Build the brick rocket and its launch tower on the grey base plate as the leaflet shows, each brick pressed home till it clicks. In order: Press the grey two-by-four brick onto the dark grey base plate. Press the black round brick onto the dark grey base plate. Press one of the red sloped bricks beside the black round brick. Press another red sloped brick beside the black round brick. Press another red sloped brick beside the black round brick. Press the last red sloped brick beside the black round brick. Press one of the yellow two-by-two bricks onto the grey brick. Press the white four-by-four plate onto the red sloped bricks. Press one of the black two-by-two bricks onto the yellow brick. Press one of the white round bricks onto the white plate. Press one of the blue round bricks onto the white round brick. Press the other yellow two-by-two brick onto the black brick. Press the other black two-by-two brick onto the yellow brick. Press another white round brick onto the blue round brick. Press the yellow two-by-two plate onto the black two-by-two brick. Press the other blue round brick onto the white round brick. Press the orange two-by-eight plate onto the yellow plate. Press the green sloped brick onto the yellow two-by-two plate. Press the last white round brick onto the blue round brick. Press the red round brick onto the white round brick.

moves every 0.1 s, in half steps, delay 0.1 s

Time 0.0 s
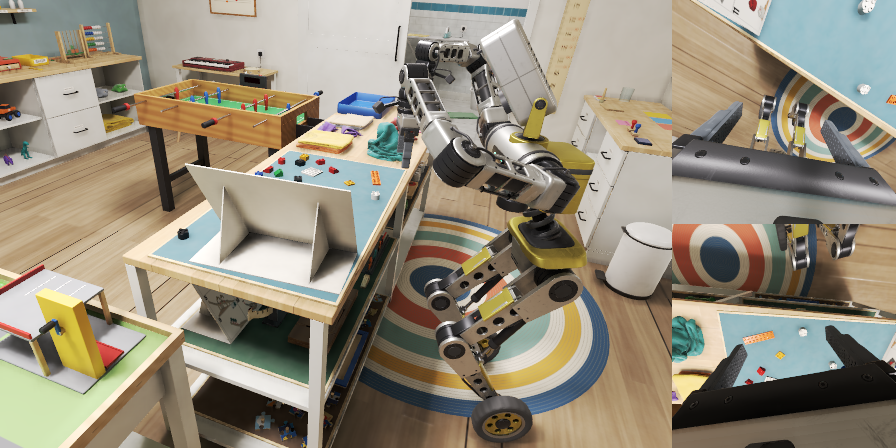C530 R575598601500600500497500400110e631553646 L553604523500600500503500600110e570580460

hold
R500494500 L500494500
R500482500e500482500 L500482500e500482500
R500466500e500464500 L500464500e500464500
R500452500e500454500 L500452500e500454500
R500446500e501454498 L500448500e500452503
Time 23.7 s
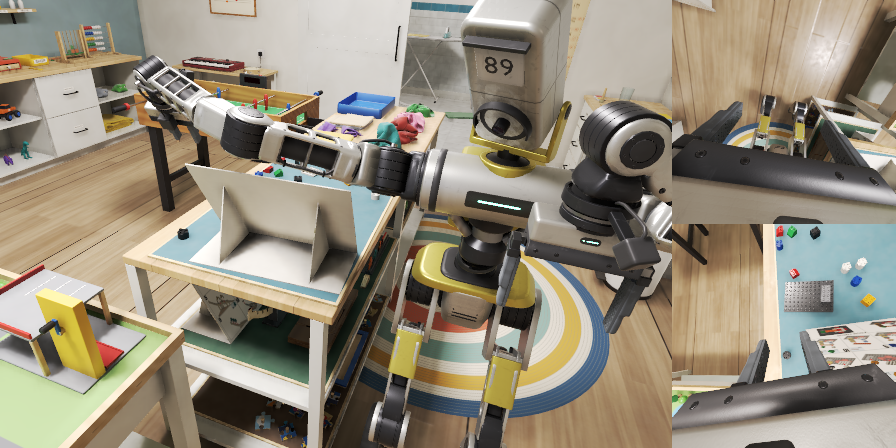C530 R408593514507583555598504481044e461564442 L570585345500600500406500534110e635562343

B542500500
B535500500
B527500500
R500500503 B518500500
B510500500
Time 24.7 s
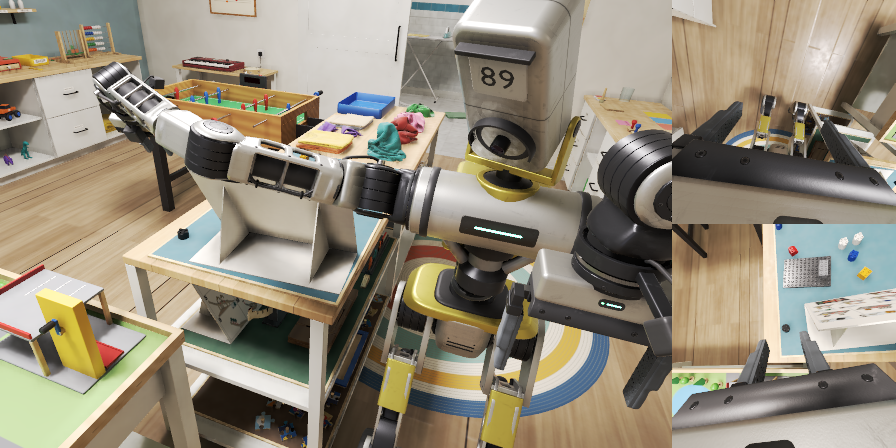C530 R400593492507583555598504481044e453564420 L562585324500600500406500534110e627562321

R496514499504500498500
R488532499507500498500
R472554497516500502500
R457572497526496509500
R449590511526490522500
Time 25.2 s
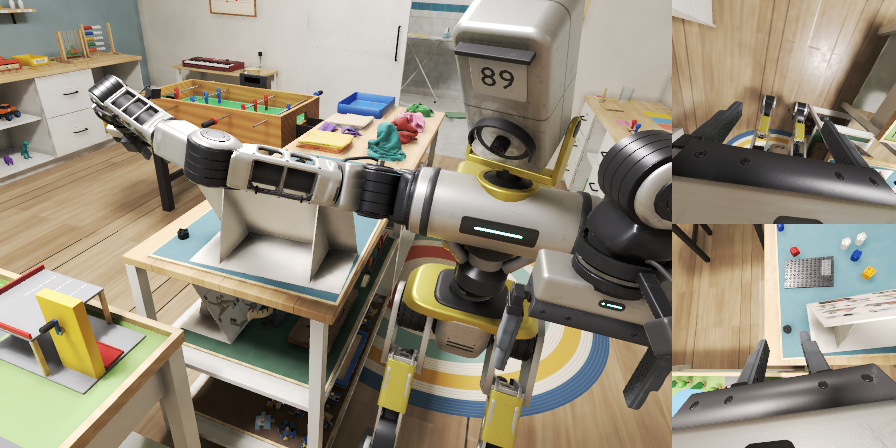C530 R398600492507579560598505481044e452569419 L562585323500600500406500534110e627562321

R453604529521484528500
R469610541514480501500
R485608546507480468500
R500586543500486460500
R512564534498496466500
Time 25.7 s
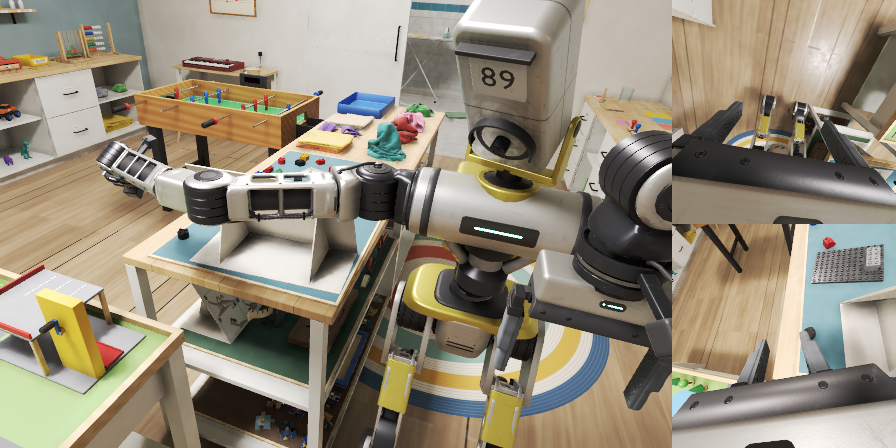C530 R388627500496569573600509496044e450587420 L562585323500600500406500534110e627562321

R518554526497500470500
R520554527496502475500
R526562532498508493500
R531566536499512512500
R528564529498512519500
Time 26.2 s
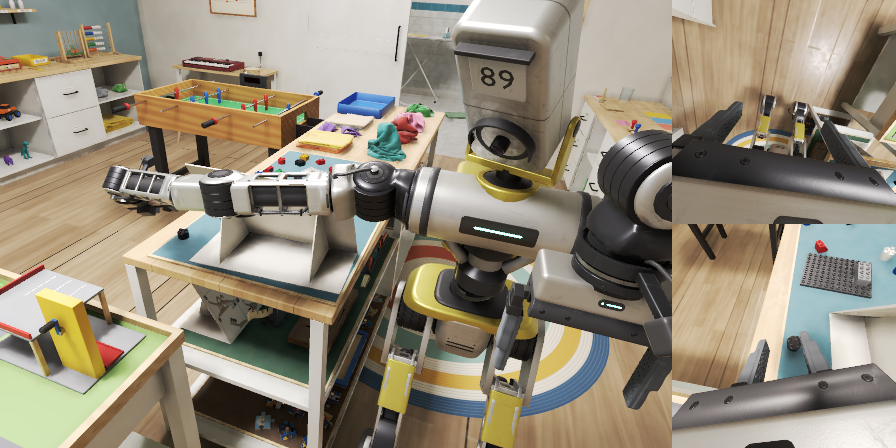C530 R393643509513569572599486496044e451595439 L562585324500600500406500534110e627562321

R522552521500512520500
R513538510499508514500
R506526505500504507500
R502512501
hold
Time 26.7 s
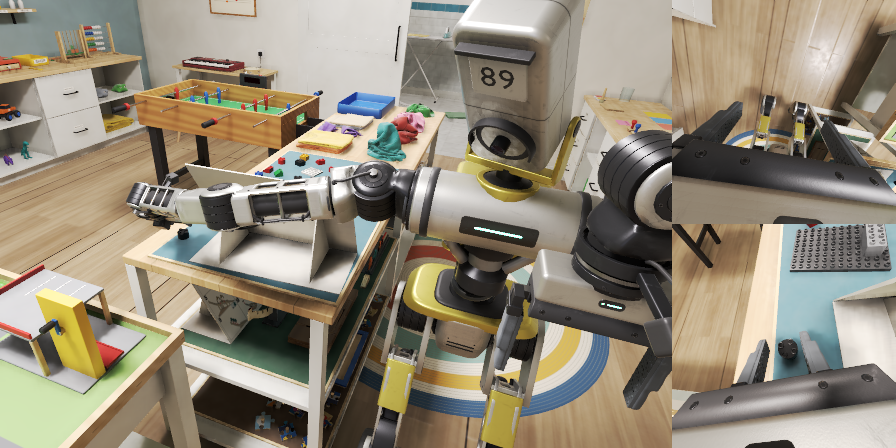C530 R398656513509571570599500487044e451600436 L562585323500600500406500534110e627562321

hold
hold
hold
R500514500500498500500
R500528500
R500536500
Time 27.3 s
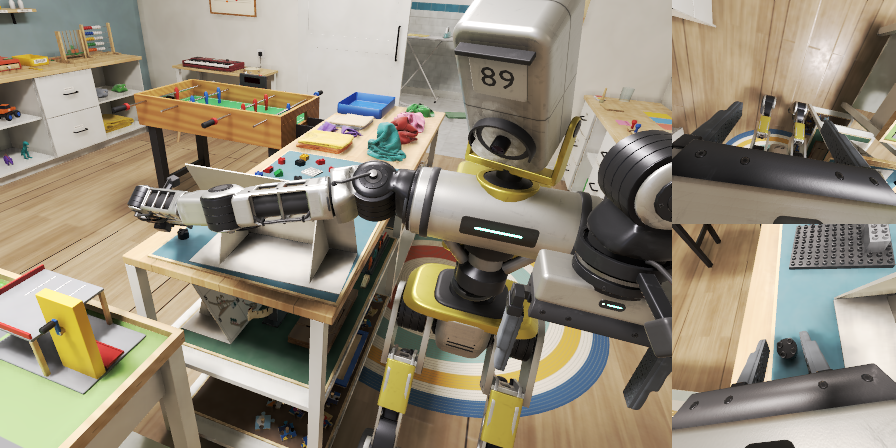C530 R398658513509571570599500488044e451601436 L562585323500600500406500534110e627562321

R500534500
R500526500
R500516500500500500460e506518509
R500508500499500502460e503514502
R500504500500500500468
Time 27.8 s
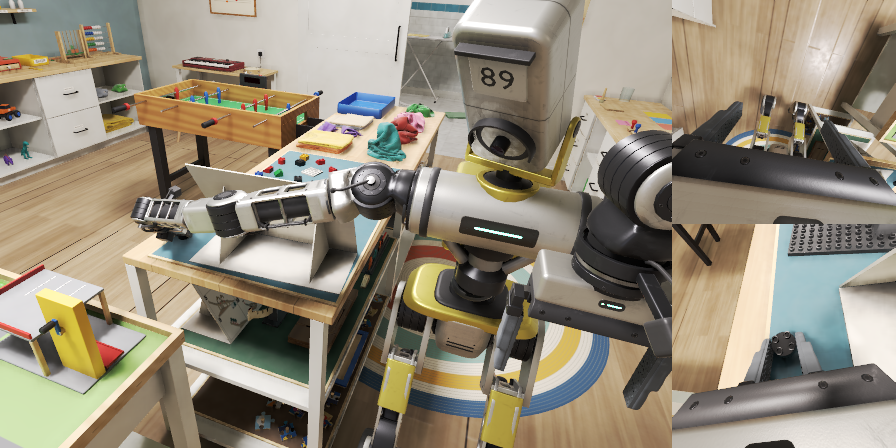C530 R398665514509570571599500488030e453606440 L562585323500600500406500534110e627562321

hold
R500500500
R500484500
R499462494
R497434478503500500500
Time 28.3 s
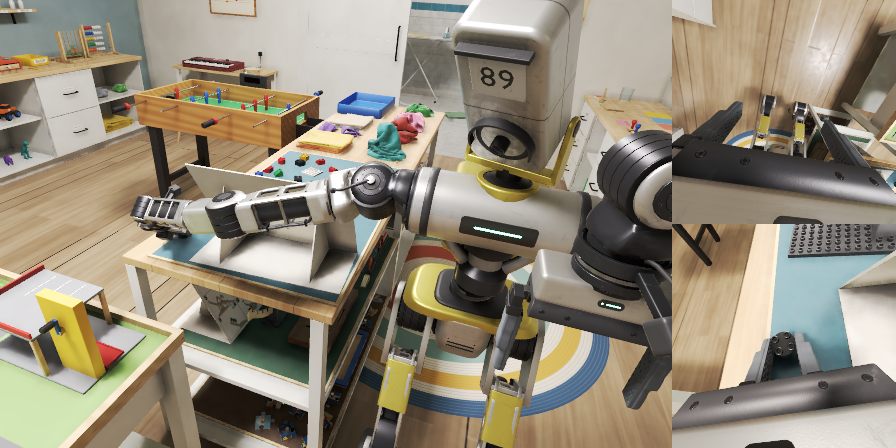C530 R398663513509570570599500488031e453606439 L562585323500600500406500534110e627562321

R493412460507500498500
R492396444510500497500
R495390436508498496500
R500388430501492496500
R504390428494488495500
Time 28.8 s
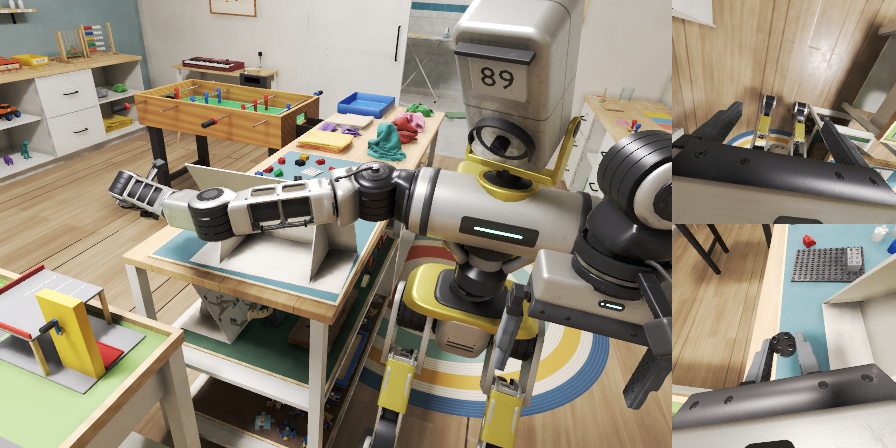C530 R396638500509567574599499490031e451596421 L562585323500600500406500534110e627562321

R508392426488482496500
R511394428482482497500
R509392442487494500500
R509394462493510502500
R520400490502518504500
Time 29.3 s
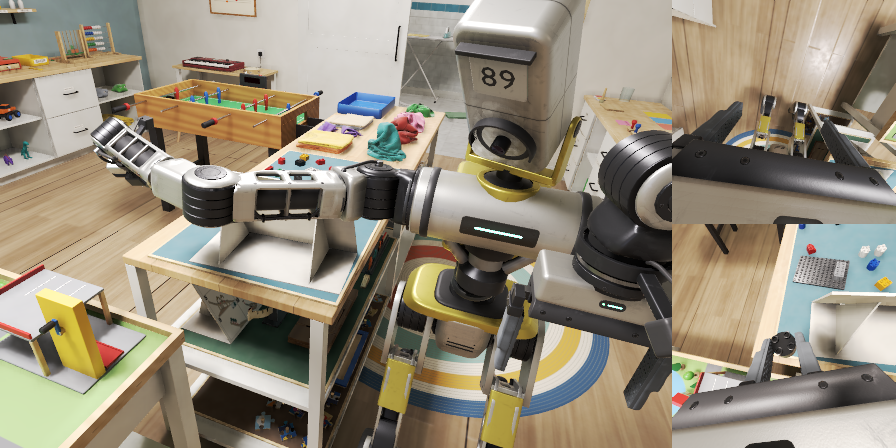C530 R398608483502575566600497500031e454578404 L562585323500600500406500534110e627562321

R534410515508518503500
R535424524509512502500
R530440520507508500500
R520458513506504499500
R512472504503502500500
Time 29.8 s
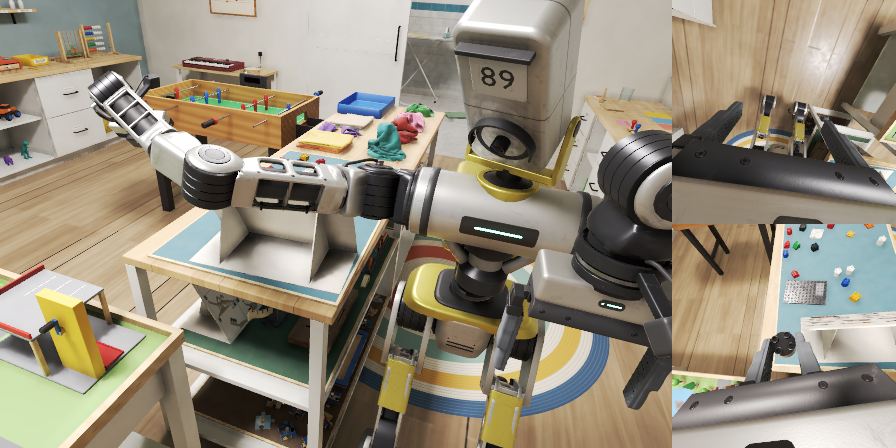C530 R406588486508571569599500488031e455570405 L562585323500600500406500534110e627562321

R504486501
hold
R500500500
hold
B499500500
B495500500
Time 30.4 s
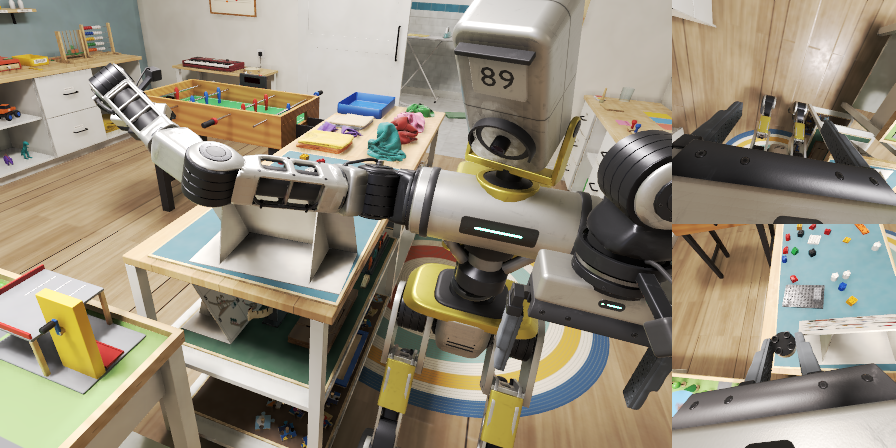C530 R407585486509571570599500488031e456569405 L562585323500600500406500534110e627562321

B488500500
B480500500
B471500500
B463500500
B456500500
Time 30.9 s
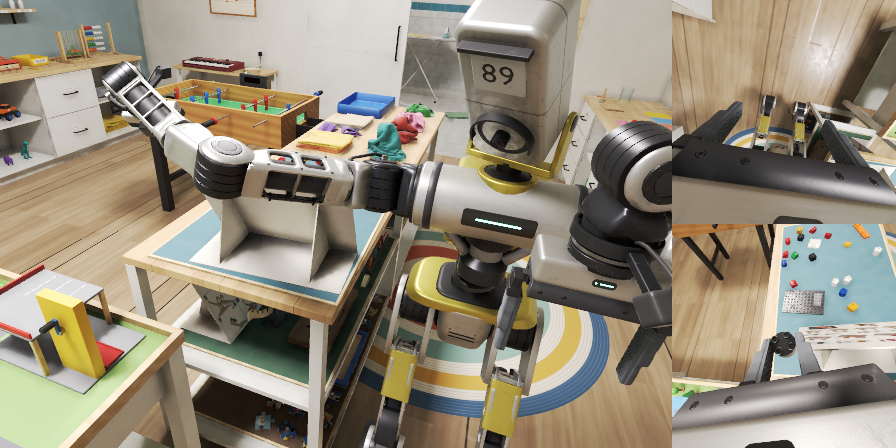C530 R410585495509571570599500488031e458569412 L565585332500600500406500534110e629562328

B450500500
B444500500
B439500500
B434500500
B431500500
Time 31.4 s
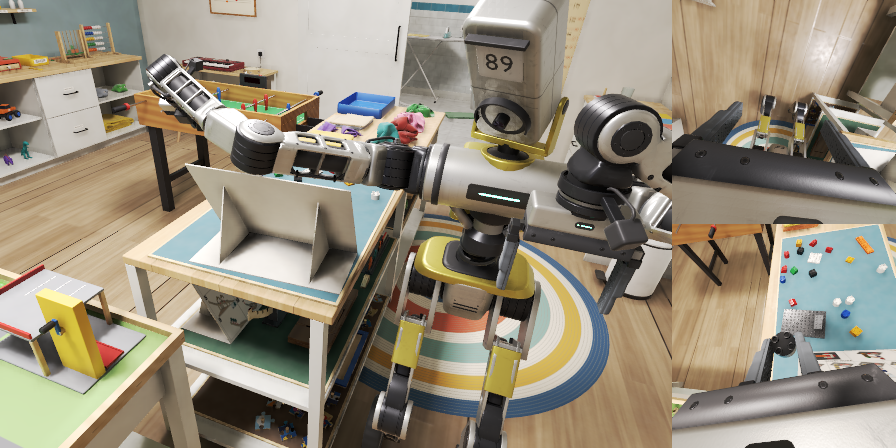C530 R420585523509571570599500488031e468569438 L575585360500600500406500534110e639562354

B429500500
B429500499
B429500499
B429500500
B431500500
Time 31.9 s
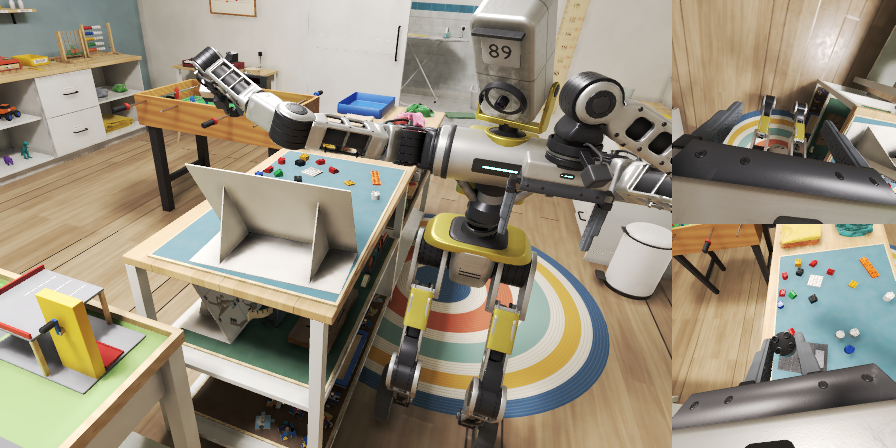C530 R434585559509571570599500488031e481569474 L588585396500600500406500534110e652562390

B434500500
B439500500
B444500500
B449500500
B455500500
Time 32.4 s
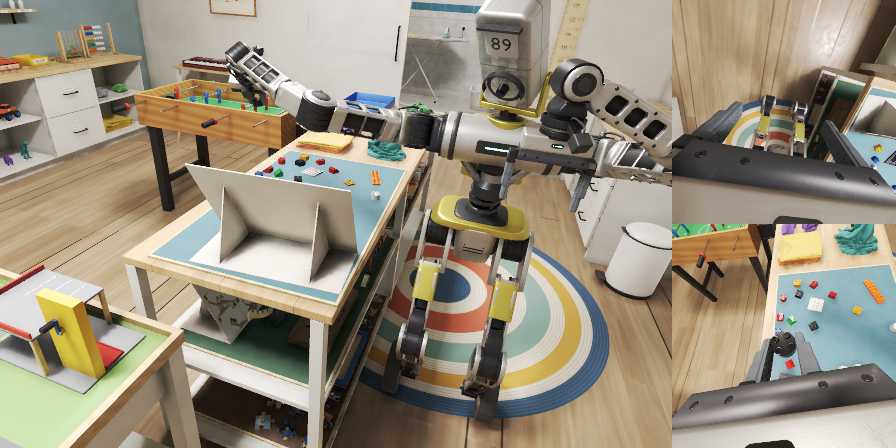C530 R445585590509571570599500488031e492569506 L600585427500600500406500534110e663562422

B462500500
B470500500
B479500500
B487500500
hold
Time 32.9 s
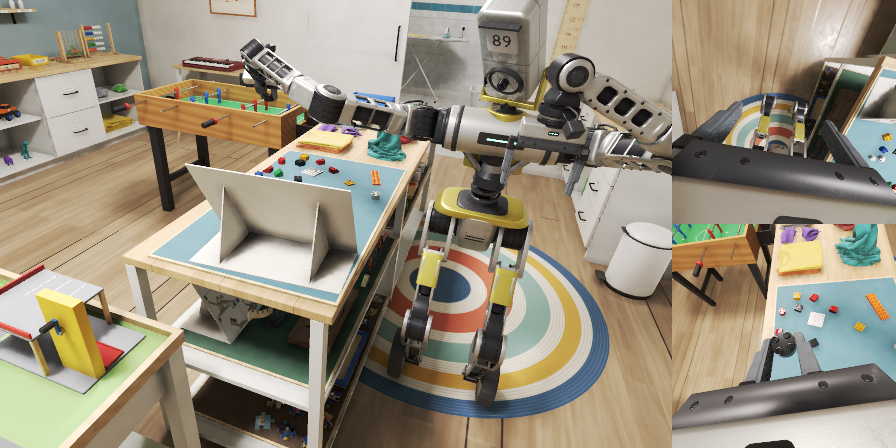C530 R451585606509571570599500488031e499569524 L606585443500600500406500534110e670562440

hold
hold
hold
hold
R501518498
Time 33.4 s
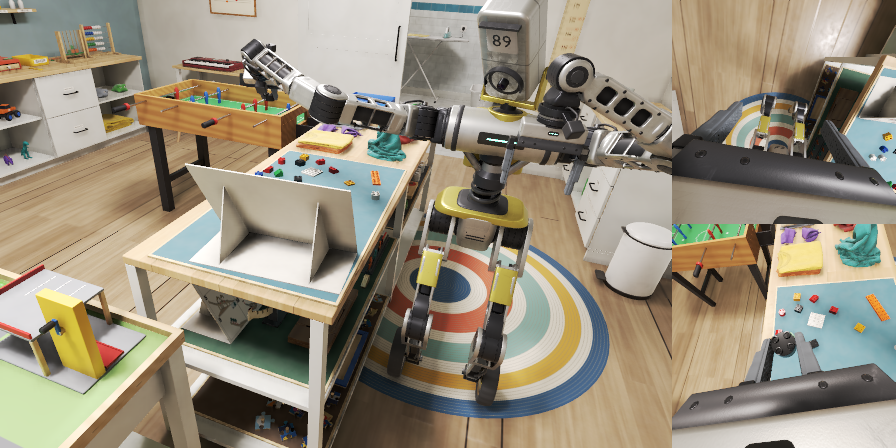C530 R451585606509571570599500488031e499569525 L606585443500600500406500534110e670562441

R502542497
R504572495
R506598492
R507618490
R507628490
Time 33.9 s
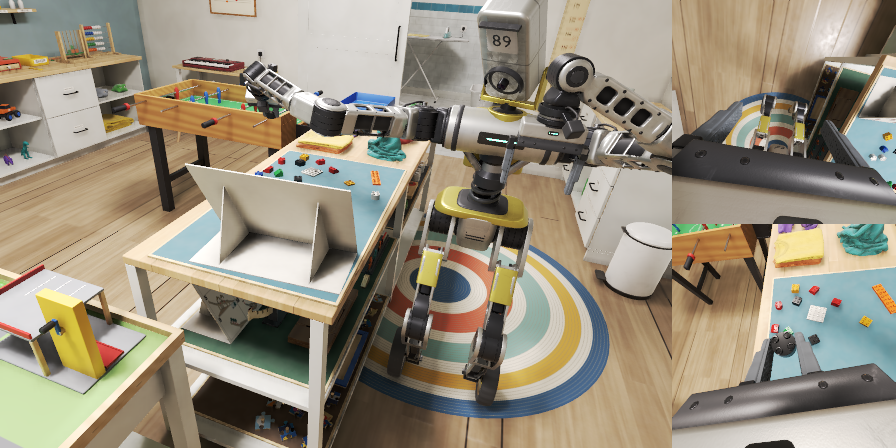C530 R452603605509571570599500488031e500576520 L606585443500600500406500534110e670562441

R508630489
R508630489
R508630489
R507630490
R506620489
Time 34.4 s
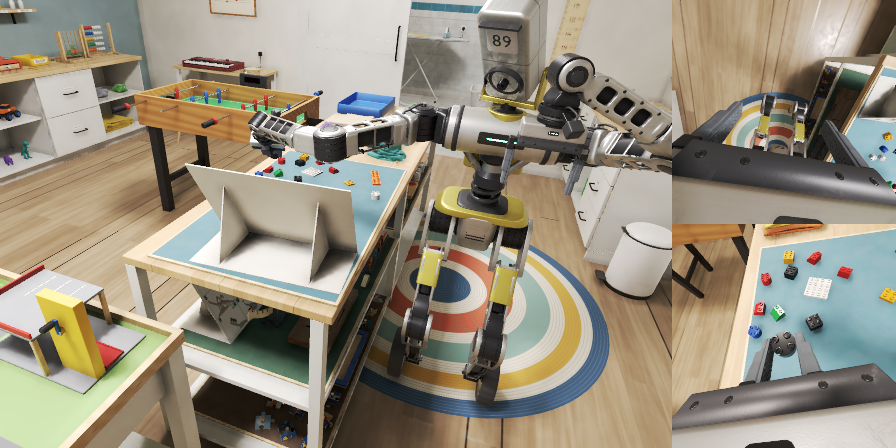C530 R454634603509571570599500488031e502592515 L606585443500600500406500534110e670562441

R504606491
R505588494
R502570497
R501550498
R500532500
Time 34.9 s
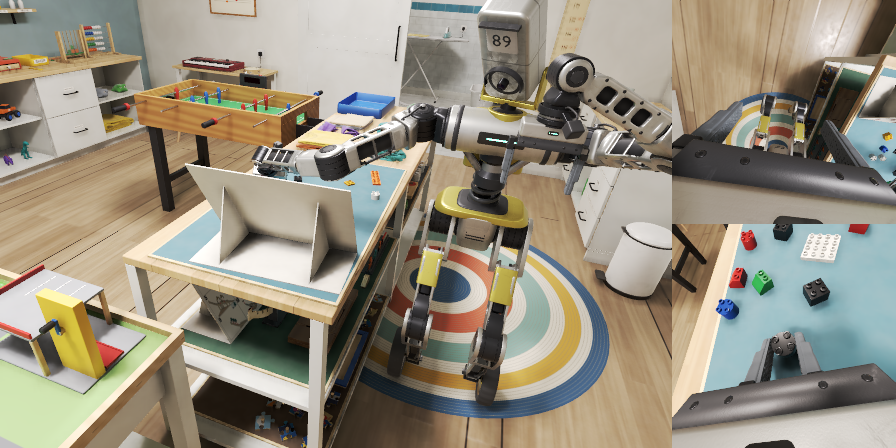C530 R455662601509571570599500488031e504606517 L606585443500600500406500534110e670562441

R500514500
hold
hold
R500502500500500500515
R500502500500500500513
hold
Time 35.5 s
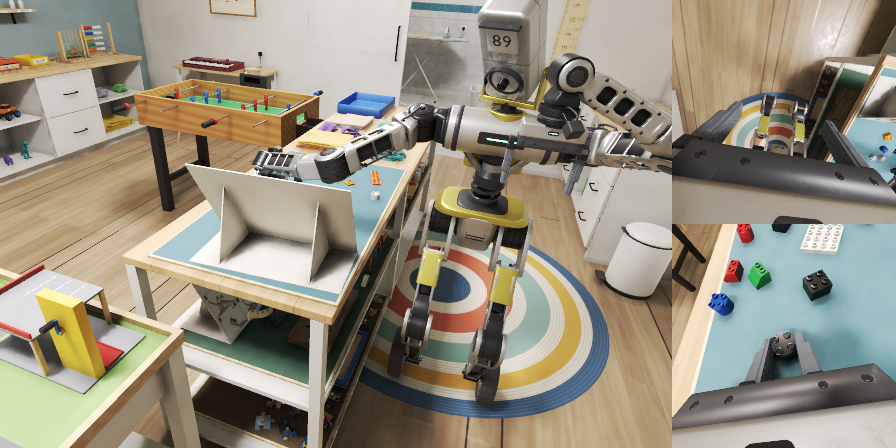C530 R455665601509571570599500488033e504608518 L606585443500600500406500534110e670562441

hold
R500496500
R500486500
R500472500
R500460500498500499500
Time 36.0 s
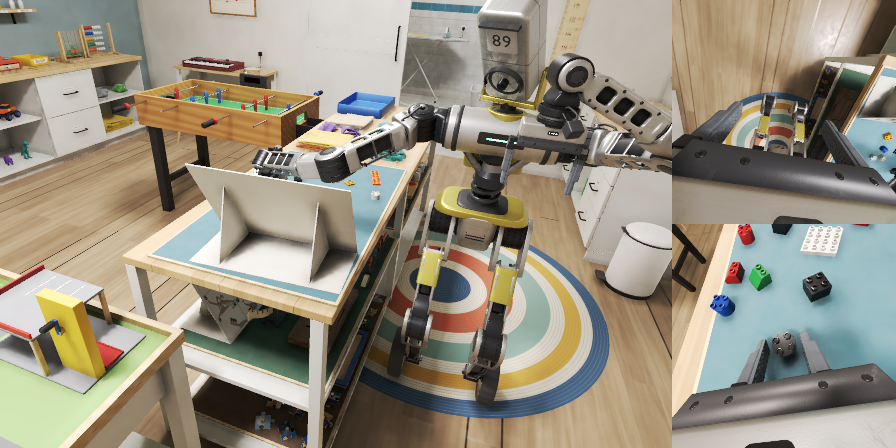C530 R455663601509571570599500488044e504608518 L606585443500600500406500534110e670562441

R500454500493498500500
R500468497468494499500
R500488497444490501500
R500502497432488501500
R499506494430486503500
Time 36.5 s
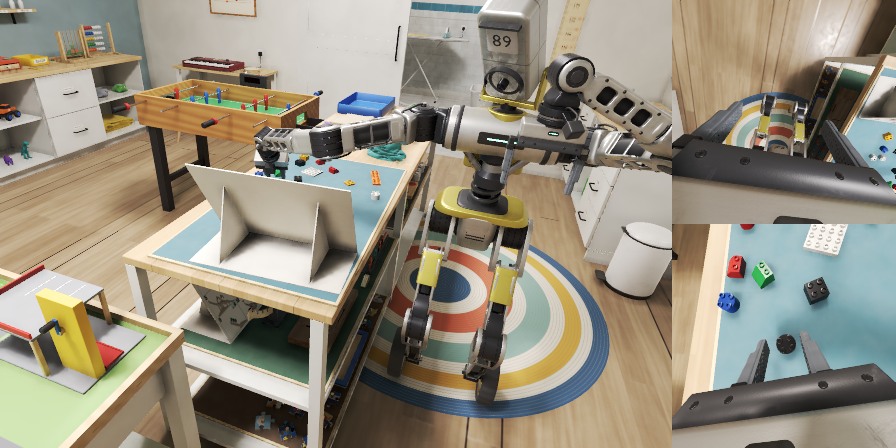C530 R455656601506584553600498492044e500592520 L606585443500600500406500534110e670562441

R499504494431486505500
R500504497436486505500
R500508500459490504500
R500512500
R498508499
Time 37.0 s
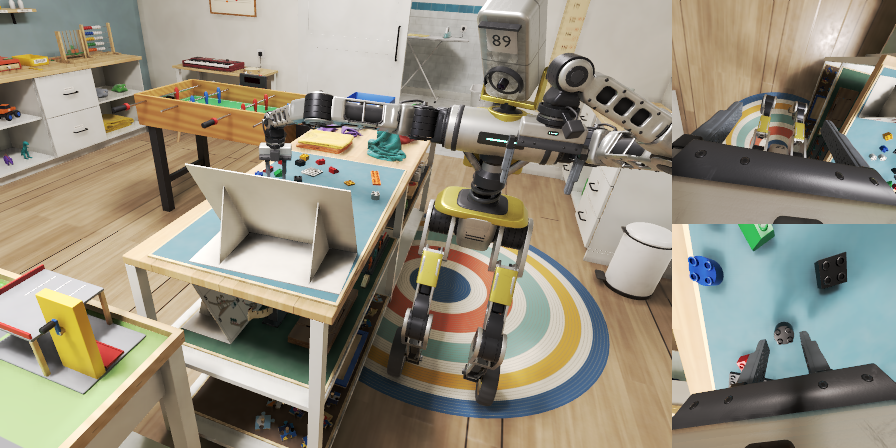C530 R455658600500600500600500505044e494577544 L606585444500600500406500534110e670562441

hold
hold
R500500500500500500500
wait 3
R500512500
R501524498
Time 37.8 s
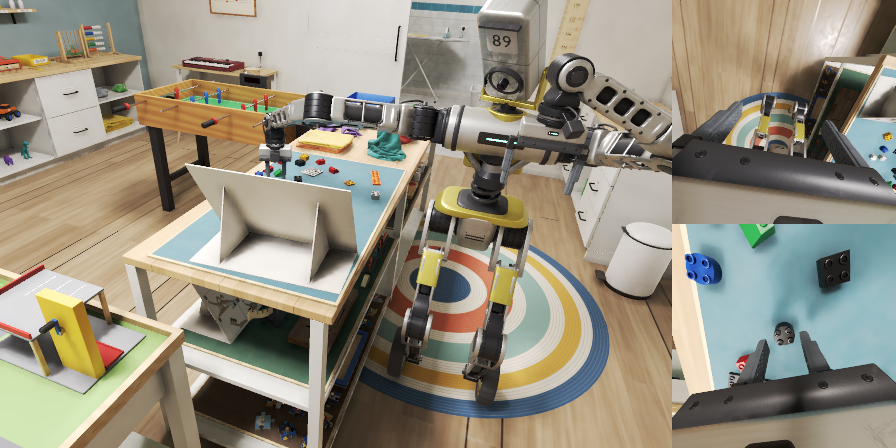C530 R455658600500600500600500505044e494577545 L606585443500600500406500534110e670562441

R502530501
R502530501
R500522500
R498514499500500500460
R500506500500500500460
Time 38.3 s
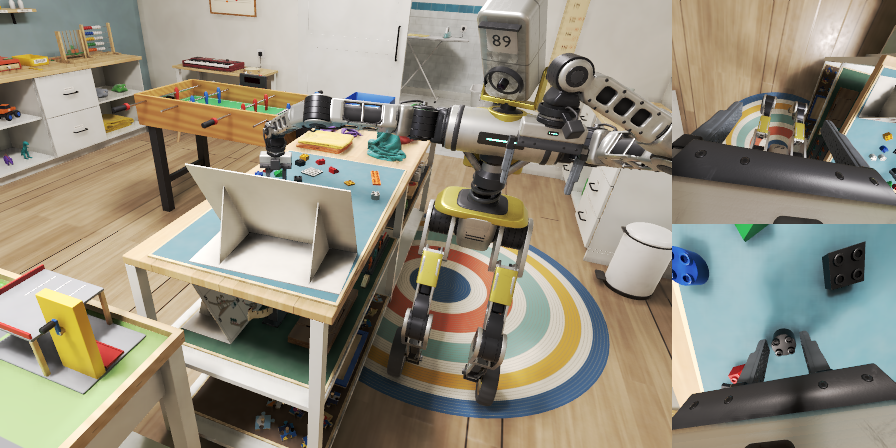C530 R455665600500600500600500505041e493579547 L606585444500600500406500534110e670562441

R500502500500500500470
hold
R500498500
R498484496500502500500
R494466488500504500500
R478462463500512500500
R461466433500522500500
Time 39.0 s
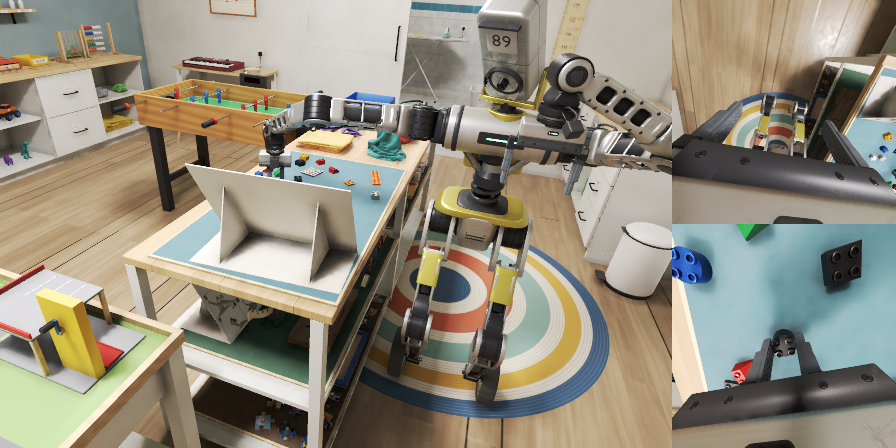C530 R455662599500600500600500504030e494578545 L606585444500600500406500534110e670562441

R442474404500536500500
R435482391500544500500
R435490391498544499500
R441494403500540500500
R453508422500530500500
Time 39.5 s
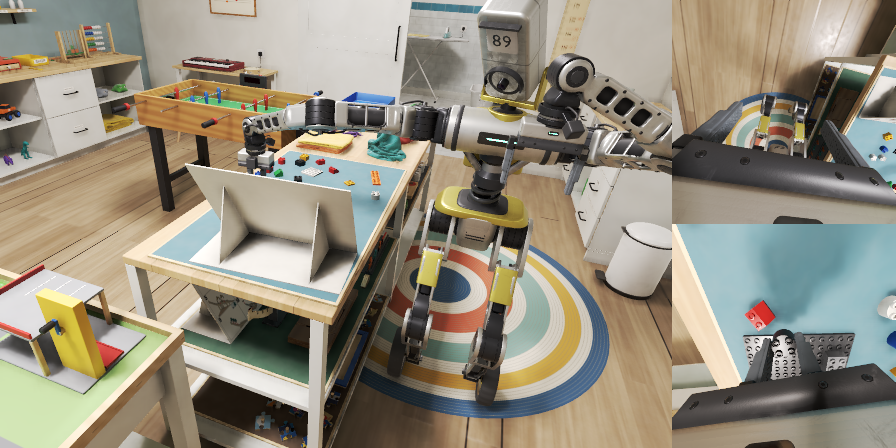C530 R440656575500600500596500473030e495579533 L606585443500600500406500534110e670562441

R466520442499520502500
R480528470499510502500
R491526488
R498516499
hold
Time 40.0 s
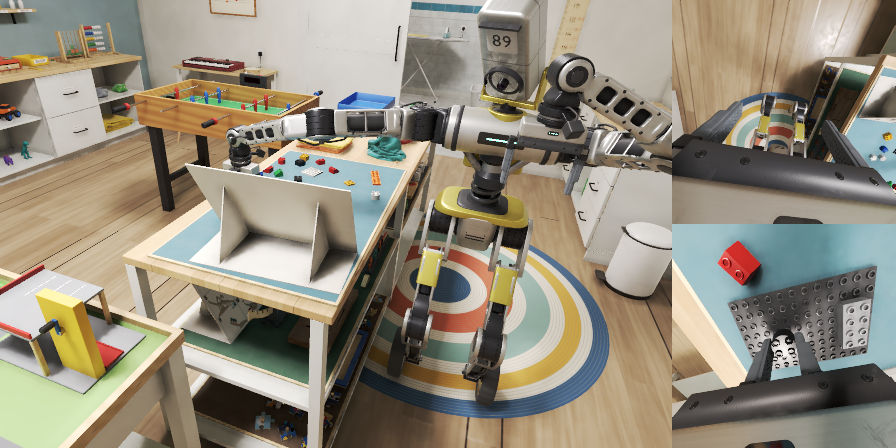C530 R432661562500600500590500457030e495585532 L606585443500600500406500534110e670562441

hold
hold
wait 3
R500504500
R500510500
R499512502
